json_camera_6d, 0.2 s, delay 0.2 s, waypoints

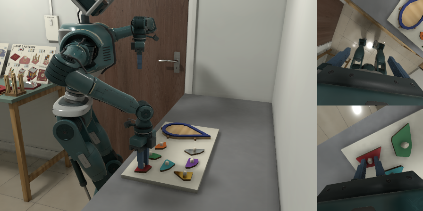R -57 215 1111, -2 95 33, 50 -27 82, 24. L -97 -212 1541, -1 94 33, 4 33 -94, 110. Base. Camera 607, 2 -94 -33
{"right": {"position": [-0.057, 0.215, 1.111], "rotation": [-0.865, -0.178, 0.469, 0.502, -0.273, 0.821], "gripper": 0.024}, "left": {"position": [-0.097, -0.212, 1.541], "rotation": [0.999, 0.002, 0.040, 0.037, 0.328, -0.944], "gripper": 0.110}, "base": [0.000, 0.000, 0.000]}

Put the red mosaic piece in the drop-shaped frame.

{"right": {"position": [-0.057, 0.215, 1.111], "rotation": [-0.865, -0.177, 0.470, 0.502, -0.273, 0.821], "gripper": 0.000}, "left": {"position": [-0.097, -0.212, 1.541], "rotation": [0.999, 0.002, 0.040, 0.037, 0.328, -0.944], "gripper": 0.110}, "base": [0.000, 0.000, 0.000]}
